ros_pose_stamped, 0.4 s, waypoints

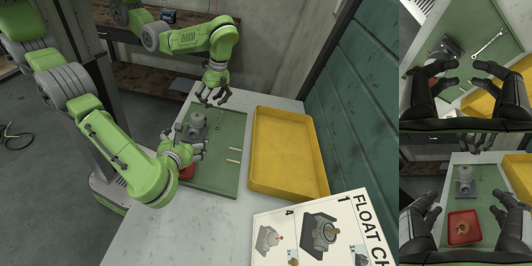R 474 -110 138, -18 86 -47, 98 20 0, 101, tips 18 -59 146, 18 59 146, -18 59 147, -18 -59 147. L 476 99 145, 0 0 -100, 59 81 0, 22, tips 18 19 131, 18 -19 131, -18 -19 131, -18 19 131. Base. Camera 657 -460 591, -26 64 -72, 90 43 7
right_pose: {position: {x: 0.4737, y: -0.1096, z: 0.1379}, orientation: {x: -0.541, y: -0.665, z: -0.324, w: 0.399}}
right_gripper: {position: 0.1015}
right_thumb: {thumb_x: 0.0184, thumb_y: -0.0589, thumb_z: 0.1465}
right_index: {index_x: 0.0184, index_y: 0.0586, index_z: 0.1465}
right_middle: {middle_x: -0.0184, middle_y: 0.0586, middle_z: 0.1465}
right_ring: {ring_x: -0.0184, ring_y: -0.0586, ring_z: 0.1465}
left_pose: {position: {x: 0.4755, y: 0.0992, z: 0.1453}, orientation: {x: -0.308, y: -0.951, z: 0.000, w: 0.001}}
left_gripper: {position: 0.0220}
left_thumb: {thumb_x: 0.0179, thumb_y: 0.0191, thumb_z: 0.1309}
left_index: {index_x: 0.0184, index_y: -0.0188, index_z: 0.1310}
left_middle: {middle_x: -0.0184, middle_y: -0.0189, middle_z: 0.1307}
left_ring: {ring_x: -0.0184, ring_y: 0.0191, ring_z: 0.1308}
base: {forward: 0.0000, left: 0.0000, turn_left: 0.000}

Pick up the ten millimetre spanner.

right_pose: {position: {x: 0.4739, y: -0.1094, z: 0.1380}, orientation: {x: -0.541, y: -0.666, z: -0.324, w: 0.400}}
right_gripper: {position: 0.1016}
right_thumb: {thumb_x: 0.0184, thumb_y: -0.0595, thumb_z: 0.1462}
right_index: {index_x: 0.0184, index_y: 0.0595, index_z: 0.1462}
right_middle: {middle_x: -0.0184, middle_y: 0.0594, middle_z: 0.1462}
right_ring: {ring_x: -0.0184, ring_y: -0.0594, ring_z: 0.1462}
left_pose: {position: {x: 0.4878, y: 0.1129, z: 0.1453}, orientation: {x: 0.167, y: -0.986, z: -0.001, w: 0.001}}
left_gripper: {position: 0.0225}
left_thumb: {thumb_x: 0.0179, thumb_y: 0.0192, thumb_z: 0.1309}
left_index: {index_x: 0.0184, index_y: -0.0189, index_z: 0.1310}
left_middle: {middle_x: -0.0184, middle_y: -0.0194, middle_z: 0.1306}
left_ring: {ring_x: -0.0184, ring_y: 0.0197, ring_z: 0.1308}
base: {forward: -0.0001, left: 0.0001, turn_left: 0.000}
